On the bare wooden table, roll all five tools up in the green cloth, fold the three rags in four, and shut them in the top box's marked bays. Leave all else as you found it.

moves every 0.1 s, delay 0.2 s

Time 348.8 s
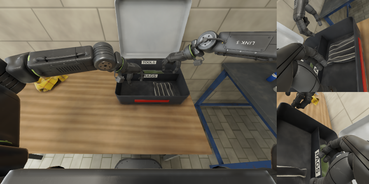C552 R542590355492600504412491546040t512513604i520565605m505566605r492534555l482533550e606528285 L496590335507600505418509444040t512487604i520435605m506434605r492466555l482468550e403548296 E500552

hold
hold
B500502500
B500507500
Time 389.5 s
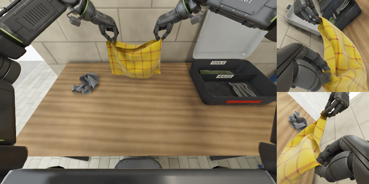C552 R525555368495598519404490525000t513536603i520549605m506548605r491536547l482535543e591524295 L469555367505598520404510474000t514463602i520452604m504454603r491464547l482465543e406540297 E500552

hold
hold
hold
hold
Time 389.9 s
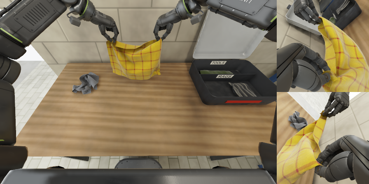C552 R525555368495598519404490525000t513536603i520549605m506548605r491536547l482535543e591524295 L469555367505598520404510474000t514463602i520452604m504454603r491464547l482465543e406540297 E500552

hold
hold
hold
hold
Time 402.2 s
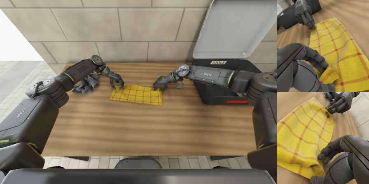C552 R535631356493600502404493527032t513517604i520562605m505562605r492534556l482533550e599559295 L465630359510596475401508493032t512483605i520438606m505438606r491467556l482467550e420574301 E500552

R500467501500497500500t500498500i500502500m500502500 L497469501511494502500t500503500i500498500m500498500
R495467500t500498500i500502500m500502500 L500469495512492503500t500502500
R489467500500497499500t500498500 L504469487512490503500t500502500i500498500m500498500
R484469499500497499500 L507470481511489503500
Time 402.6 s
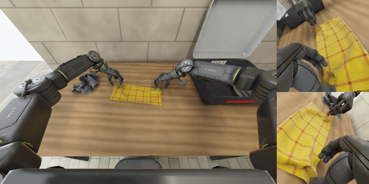C552 R536623356493600502403493524038t512514604i520565605m505565605r492534556l482533550e601556294 L464623361508598484401506490037t512485605i520436606m505436606r491467556l482467550e414569299 E500552

R483473499500497499500 L509474479510490501500
R484479499499497499500 L509480481507491501500i500499500
R490487500 L507488486505495500500
L504494492502497500500
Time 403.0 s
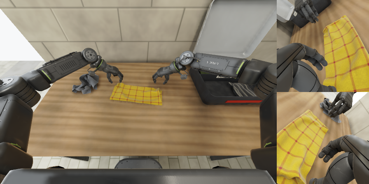C552 R532613356494600502402494521041t512512604i520566605m505566605r492534556l482533550e600550295 L465613358505600497402505479040t512487605i520434606m505434606r491467556l482467550e402564293 E500552

R498498499
hold
hold
R500499499
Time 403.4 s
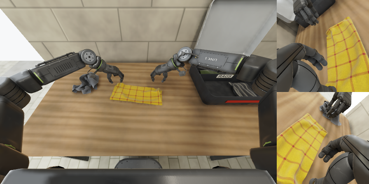C552 R530610357495600501402495520041t512512604i520566605m505566605r492534556l482533550e598549296 L467610355505600502403505475041t512487605i520434606m505434606r491467556l482467550e398562291 E500552

R495500500 L505500496500501500500t500501500m500499500
R486501502501499499500 L512501492500503501500
R474505503500497498500t500499500i500501500m500501500 L524503485500506501500i500499500e509497508
R462510505500496498500 L534507479500509502500e514500511
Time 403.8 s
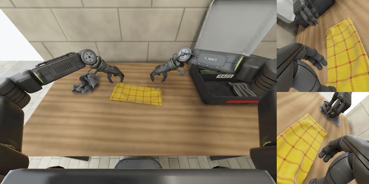C552 R529610357495600501402495520041t512512604i520566605m505566605r492534556l482533550e598549296 L468610354505600501403505475041t512488605i520433606m506433606r491467556l482467550e398562291 E500552

R455515506500495498500 L540511475499511502500t501501500e518504513
R453519506500495498500 L541517473499512502500e520509513
R456522505501496498500 L539521473499512502500e520510512
R460525503501496499500 L536524474500512501500e520513511
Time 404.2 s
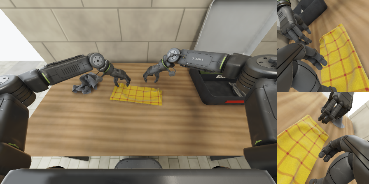C552 R517614359497600500401497515043t512512604i520567605m505567605r492534556l482533550e589550302 L478613348503600501401503485043t512488605i520433606m506433606r491467556l482467550e401562293 E500552

R465529501 L532528476500511500500e519515509
R469534500501498500500 L527535478500510500500
R474534500 L522537482500509500500
R481531499500499500500 L516533486500508500500
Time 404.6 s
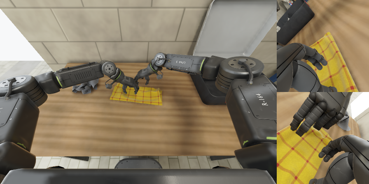C552 R505623360498600500401498511043t512512604i520567605m505567605r492534556l482533550e577555307 L490621340502600500400502497043t513489605i520433606m506433606r491467556l482467550e407565297 E500552

R488523499 L510524490
hold
hold
L501501498
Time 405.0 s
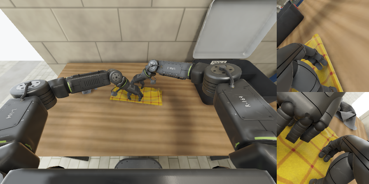C552 R498632360499600500400499510043t512512604i520567605m505567605r492534556l482533550e569562308 L495632336502600500400502506043t513489605i520433606m506433606r491467556l482467550e412571298 E500552

hold
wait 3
R500500498 L500501499
R500502498 L500502499
R500503499 L501503499
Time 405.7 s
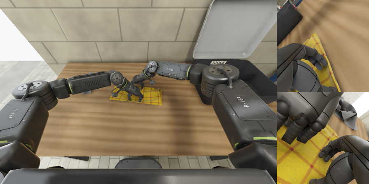C552 R498633360498600500400498510043t512512604i520567605m505567605r492534556l482533550e568563308 L495632336502600500400502506043t513489605i520433606m506433606r491467556l482467550e413572298 E500552

R500503499 L501503499
R500503499 L501503499
R500503499 L500503499
L500503499
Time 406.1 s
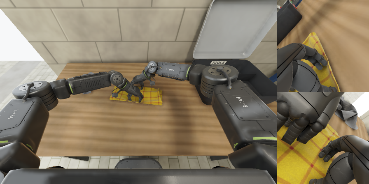C552 R498634360498600500400498510043t512511604i520567605m505567605r492534556l482533550e568564308 L495633336502600499400502506043t513489605i520433606m506433606r491467556l482467550e413573298 E500552

R501503499m500501500
hold
hold
Rt500499500
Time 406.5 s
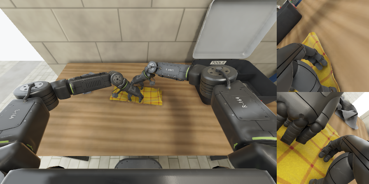C552 R498634361499600500401499510043t512511604i520567605m505567605r492534556l482533550e567564309 L495634336501600500400501506043t513489605i520433606m506433606r491467556l482467550e413573299 E500552

hold
Lt500501500
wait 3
Rt500502500i500499500m500499500 Lt500498500i500501500m500502500
Rt501508500i500496500m500496500r500500499l500500499 Lt500493499i500504499m500504499r500499498l501500499
R500502499t501513499i500493500m500494499r500500497l500500498 Lt501488498i499506499m500506498r500500497l501500498
Rt501515498i500493499m500493499 Lt501491499m500505499
Rt501511498l501500498 Lt500495500i500503500r500500498l501500498
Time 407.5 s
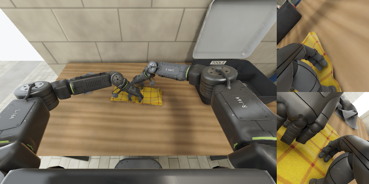C552 R498634361499600500401499510040t513513604i520565605m505566605r492534555l482533550e567564309 L495634336501600500400501506037t513485604i520435605m505435605r491466555l482467550e413573299 E500552

Rt500504500i500497500m500497500r500500498l501500498 L500502499t500500501r500500498l500500498
Rt500499501r500500498 Lr500500498
R501502498t499498501r500500498l500500498 Lr500499498l500499499
Rr500501498 Lt500502500r500499500
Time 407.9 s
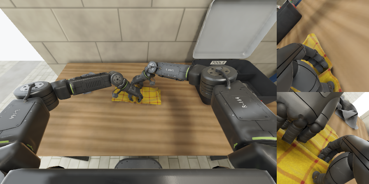C552 R498634360498600500401498510023t513524603i520560605m505560604r492534552l483533547e567564308 L495634336502600500400502506027t513479604i520439605m505439604r492467552l482467547e413573298 E500552

Rt500497501m500499501r500501500l499500500 Lm500501501l500500501
Rt500497501l500500501 Lm500500501r500500501
Rt500495501i500501500m500501501r500500502 Lt500503501i500499501m500499501r500500502
Rt500492501i500504500m500503500r500500503l501499502 Lt500505501i500498500m500497500l500500501
Rt500491501i500505500m500504500l501499503 Li500497500m500496500r500500502l500500501
Rt500491501m500504500 Lt500506501r500500502l500500501
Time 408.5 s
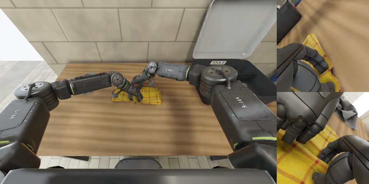C552 R498634360498600500401498510023t513524604i520559605m505560605r492535551l482533546e568564309 L495634336502600500400502506027t513480604i520439605m505440605r492466552l482467547e413573298 E500552

Rt500491501i500503501m500503501r500500502 Lt500507501m500497501l500500501
Rt500491501m500503501l500500501 Lt500507501i500499501l500500501
Rt500491501i500502500 Lt500508501
Rt500497500i500498499m500499500r500499501 Lt500501500m499500500l501500501
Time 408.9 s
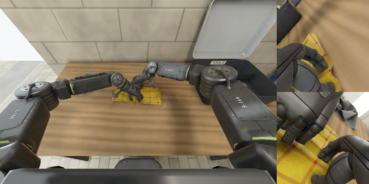C552 R498634360498600500401498510032t513519604i520564605m505563605r492534554l483532549e567564309 L495634336502600500400502506032t513481604i520437605m505437605r492466555l482467549e413573299 E500552

Rt500499500m500499500 Lt500494499i500502499m500503499l501500500
Rt500506500i500496500m500497500r500500499 Lt501489498i500505499m500505499r500500497l501500498
Rt501512499i500494500m500495499r500500497l500500498 Lt501488498m500505499
Rt501517497i500493499m500493498 Li500504500
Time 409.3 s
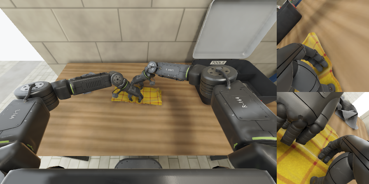C552 R498634361499600500401499510035t512516604i520562605m505564605r492534556l482532550e567564309 L495634336502600500400502506032t512482604i520437605m505438605r492466555l482467549e413573299 E500552

R500502499t501513497r500500497l501500498 Lt500497500m500502500r500500498l500500498
Rt501506499i500496500m500496500l501501498 Lm500502500r500500498
R500501499t500499501i500498501m500499501r500500498 L499503499t500501501r500500498l500500498
R500502499t500497501i500500501r500500498l500500498 L499503499t500502501r500499498l500499499
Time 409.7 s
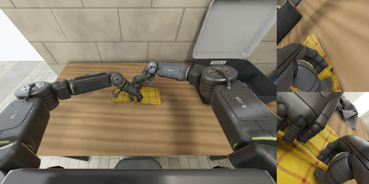C552 R498635360499600500400499510014t513530602i520556604m505557603r492534552l483532548e567564308 L495634336502600500400502506018t513472603i520440605m505442604r492466552l482467546e413574298 E500552

Ri500499500l500500498 Lt499503501m500500501r500499499
Rt500498501r499501499l500501499 Lr500500501l500500501
R501503499t499497501r499501500l500501501 Lt499504501
Ri500501500r500501501l500500501
Rt499495501m500501501r500500502l500500501 Lt500504501r500500502l500500501
Rm500500501r500500502l500499502 Li500504500m500501500r500500504l500501504
Rt499494502i500501501 Lt500499500i500502500m500502500
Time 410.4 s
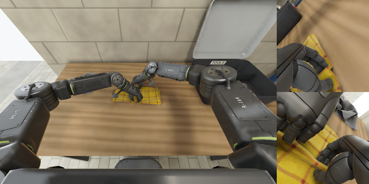C552 R498634361498600500401498510015t513528603i520555605m505556604r492535551l482534546e567564309 L495634336502600500400502506019t513473603i520441605m505443605r492466551l482467546e413574298 E500552

Rt499493502m500499501r500500502 L499502500t501492498i500504499m500505499r499500500l500500501
Rl500500501 Lt501487497i499506499m500507498r500500498l501500498
Rt500497501i501500500r500499503l500500502 L499503500t501485495i499508498m500508497
R501503499t500505499i500497499m500497499r500499501 Lt501488496i499507499m500506498r500500498l501499498
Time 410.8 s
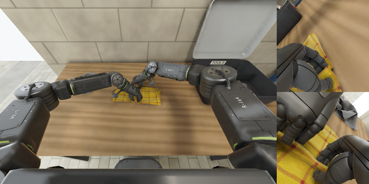C552 R498634361498600500401498510017t513526604i520555605m505556605r492534553l482533548e567564309 L495634336502600500400502506012t513470603i520444605m505446604r492466554l482467549e413574299 E500552

Rt501511497i499494498m500495498r500500498l501500499 Lt501493498r500500498l501500498
Rt501512496i499494498m500494498 Lt501496499i500505499m500503499r500500498l500500498
R500502499t501515495i499493498m500493498 Lt501493498i500507499m500505499r500500498l500500498
Rt501512495i499493498m500494498r500500498l501500498 L499503499m500504499r500500498l500500498
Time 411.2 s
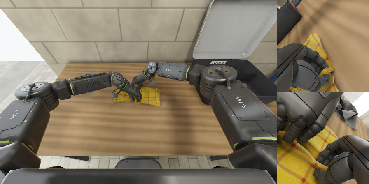C552 R498635361498600500401498510008t513531603i519551604m505552604r492534553l482533549e567564309 L495634336502600500400502506004t513464602i519446605m505450603r492466551l483467546e413574298 E500552

R500502499r500500498 Lt502493498i499506499r500500498l500499498
Rt500509497r500500498l500500498 Lt502495499i499505499m499503499r500499498
Rt499506498i500495499m499497499r500500498l500500498 Lt502498500i499504499m500502500
R501503499t499504499i500496500m499498500r500500498 L499503499t502500500i500503499m500501500l500499499
Rt499502500i500497500r500500498l500501498 Lt501500500i500502500r499499500l500499500
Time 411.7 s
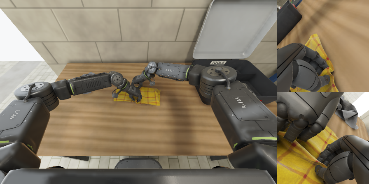C552 R498635361498600500401498510001t515536602i519550604m505549603r492534550l482533546e567564309 L495634336502600500400502506004t512466603i519447605m505450604r492465548l482466543e413574298 E500552

Rt498501500i500498500m500499500r500501498 Lt501501500i500501500m500500501r499500501l500500501
R501503499t499505498i500496499m500497499 Lt501497500i500503500m500502500r500500502l500501502
Rt499505498l500501499 Lt502492498i499505499m500504499r500500501
Rt500510496i499494498m500495498r499501499 Lt503486495i499508498m499507497r500499500l501500500
Rt500513494i499492497m500494497 L499503499t503483493i499510497m499508496r500499498l500499499
Rt500514494m500494497r500501499
Li499509497l500499499
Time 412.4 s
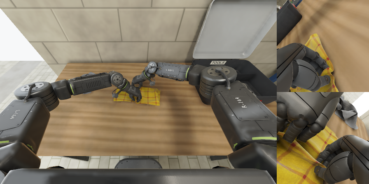C552 R498635361498600500401498510001t515535602i520549604m505549604r492535548l482535543e567564309 L495634336502600500400502506003t511466603i519448605m505451604r492465549l482466545e413574298 E500552

R501502498i498492497 Lm500508496
Rm499494497 Ll500500499
Ri498491497
R501503499
Lt503485493
hold
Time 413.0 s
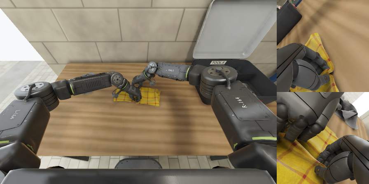C552 R498635360498600500401498510001t515535602i519549605m505548604r492536547l482535543e568564309 L495634336502600500400502506000t511464603i520451604m505452604r492464547l481465543e413574298 E500552

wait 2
R500499499 L500499499
R500494499 L500495499
R501487499 L500487499
R501480499 L500480499
R501475498 L500475498
R500474498m500494498 L500475498
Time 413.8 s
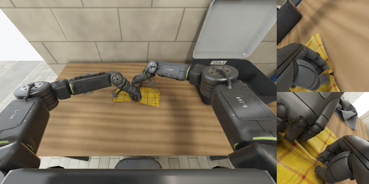C552 R498633360498600500400498510000t515535602i519549605m504548603r492536547l482535543e568563308 L495633336502600499400502506000t511464603i520451604m505451604r492464547l481465543e413573298 E500552

R500474498 L500474499
R500474499t500514494 L500475499
R500474499m500494497 L500475499
R500475498 L500475499
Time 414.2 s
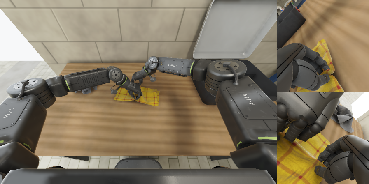C552 R498625360498600501400498510000t515535602i519549605m505548604r492536547l482535543e570558309 L495625336502600500400502506000t511464603i520451604m505451604r492464547l481465543e411569298 E500552

R500478498i499490497 L500478499
R501483498 L500484499e500491502
R501490499m500493497 L501490499
Rt500515493
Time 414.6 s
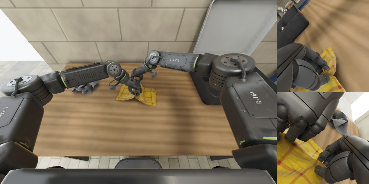C552 R498618360498600500401498510000t515535602i519549605m505548604r492536547l482535543e571553308 L495618336502600500400502506000t511464603i520451604m505451604r492464547l481465543e410566298 E500552

hold
hold
hold
R499493499501499500500i498490496 L500493499
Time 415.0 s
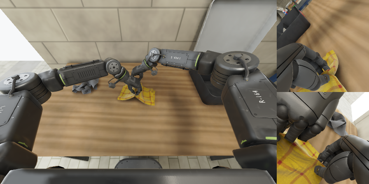C552 R498615360498600500400498510000t515535603i520548605m505547604r492536547l482535543e572552308 L495615336502600500400502506000t511464603i520451604m505451604r492464547l481465543e410564299 E500552

R499486499 L500486499500499500500
R499476499500498500500 L500476499501498500500
R499468499500498500500 L501469499501497500500
R499463499500497500500 L502464499500497500500
R499461500 L502461500500497500500
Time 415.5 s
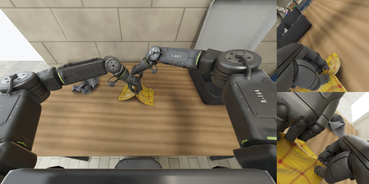C552 R498612360498600501400498509000t515535603i519548605m505547604r492536547l482535543e572550308 L495612336502600500400502505000t511464603i520451604m505451604r492464547l481465543e410563299 E500552

R500461500500497500500 L502461500500497500500e500480502
R500460500 L502461500500497500500e502479503
R500460500500497500500 L503460500500497500500e503479503
R501460499 L503460499500497500500e503481503
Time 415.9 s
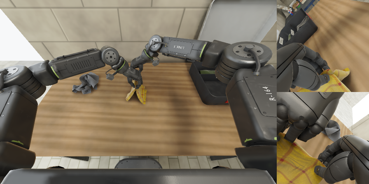C552 R497600360498600501400498506000t515535603i519548605m505547604r492536547l482535543e572544308 L496600336502600500400502502000t511464603i520451604m505451604r492464547l481465543e409557299 E500552

R501461500500497500500 L504460499500497500500e504481502
R502461500 L504461499500497500500e506481503
R503461500500498500500 L505461500500497500500e507481503
R504461500500498500500 L506461500500497500500e508482503
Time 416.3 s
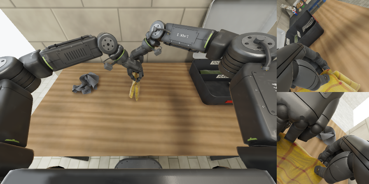C552 R498588361498600501400498503000t515535603i519548605m505547604r492536547l482535543e571539307 L496588336502600500400502498000t511464603i520451604m505451604r492464547l481465543e410551300 E500552

R504460500500498500500 L506461500500497500500e509480503
R504462500500498500500 L506462500500497500500
R503468499500498500500 L505468500
R503475499 L504475500
